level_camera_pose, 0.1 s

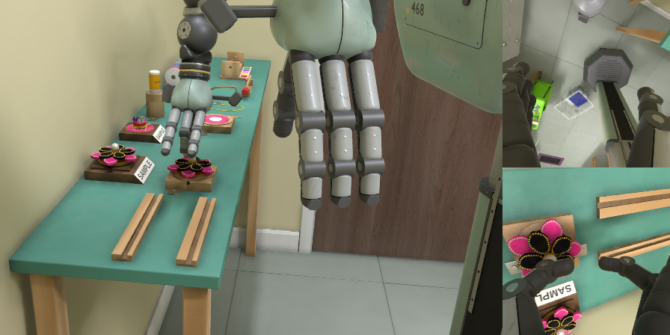R -102 417 1028, -4 94 -35, -8 -35 -93, 27, tips 0 -23 129, 23 103 129, 0 22 131, -23 102 129. L 57 177 463, 0 100 0, -24 0 97, 126, tips 0 76 145, 23 -74 147, 0 -74 147, -23 -74 147. Base. Camera 488, 2 39 92, 100 -4 0
R474604507496594465492465407027t500500500i500500500m500500500r500500500 L514544366500600500476500597126t500500500i500500500m500500500r500500500 B500500500

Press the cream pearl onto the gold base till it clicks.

R475605507m500499500
